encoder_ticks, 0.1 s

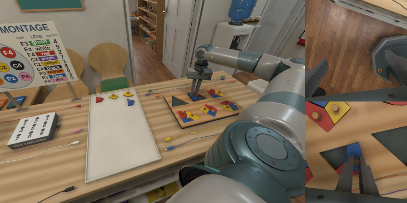R joints 96 96 -99 96 -91 87 -128, 392 -702 51, 0 0 -100, 79 61 0, 12. L joints -5 121 12 130 118 -76 41, 391 410 228, 0 0 -100, 0 -100 0, 128. Torso joints 621. Base. Head -45 41. Camera 112 -61 554, 53 -53 -66, -71 -71 0
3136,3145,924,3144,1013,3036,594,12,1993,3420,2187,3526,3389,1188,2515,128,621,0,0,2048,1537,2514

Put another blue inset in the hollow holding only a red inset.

3135,3145,923,3141,1013,3034,591,7,1993,3420,2187,3526,3389,1188,2515,128,621,0,0,2048,1538,2514
